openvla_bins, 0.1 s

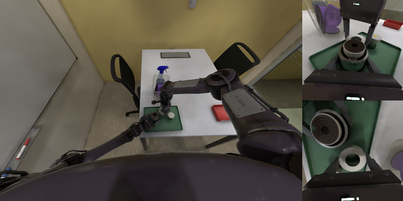R 102 84 839, 0 57 82, -24 -80 55, 80. L 30 140 818, 64 -29 71, 70 59 -40, 79. Base. Head -5 56. Camera 784, 0 -56 -83

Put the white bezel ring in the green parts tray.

128 129 130 128 128 128 216 128 128 128 128 128 128 151 128 128 128 128 128
